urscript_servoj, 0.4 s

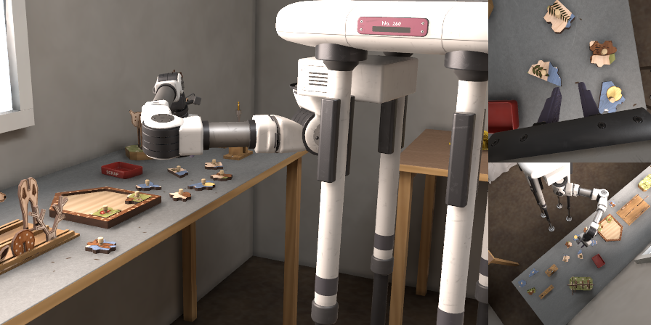R joints -52 89 79 109 80 82 23, 725 -95 937, 6 -35 -94, -98 -17 0, 30. Torso joints 600. Base. Camera -463 1308 1385, 55 -79 -25, -82 -57 1
servoj([-0.9012, 1.5448, 1.3802, 1.8983, 1.3913, 1.4279, 0.3942])
rq_move(185)
set_torso([0.600])
set_base([0.000, 0.000, 0.0000])

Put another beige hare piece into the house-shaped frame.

servoj([-0.6137, 1.5487, 1.4109, 1.7060, 1.3840, 1.4240, 0.5369])
